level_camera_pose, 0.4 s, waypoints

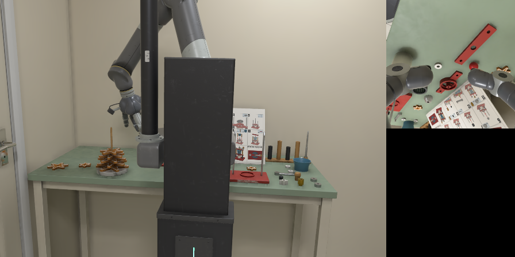R -227 300 1406, 25 95 21, -41 -10 91, 39, tips 0 -32 158, 30 125 157, 0 30 160, -30 125 157. Base. Camera 491, 0 19 98, 100 -2 0
R443575602525595521459490591039t500500500i500500500m500500500r500500500 B500500500

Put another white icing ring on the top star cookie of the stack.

R474599615539592507503491599040t500500499r500500501
